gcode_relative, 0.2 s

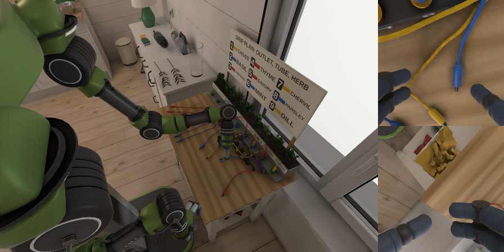R 271 -211 841, 44 22 -87, 52 73 45, 18, tips 0 -18 129, 12 17 130, -12 17 131. L 525 24 794, -7 2 -100, -36 -93 0, 70, tips 0 44 144, 12 -43 145, -12 -43 145. Base. Camera 243 -390 1608, 18 62 -77, 92 -38 -9

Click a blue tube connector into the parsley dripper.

T2 G91 G1 X-0.7 Y-0.1 Z2.5 A0.0 B0.0 C0.0 S69.1
